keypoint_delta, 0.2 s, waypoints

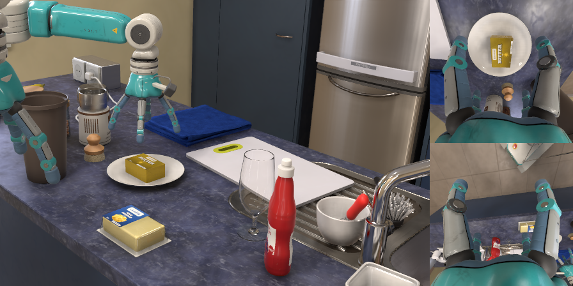R -246 265 573, 0 100 0, 13 0 99, 126, tips 0 -73 123, 72 0 123, 0 72 123, -72 0 123. L -143 419 1158, -1 100 1, 0 1 -100, 126, tips 0 73 123, 73 0 123, 0 -73 123, -73 0 123. Camera 543, 1 36 93, 100 -4 0

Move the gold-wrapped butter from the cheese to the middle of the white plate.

done
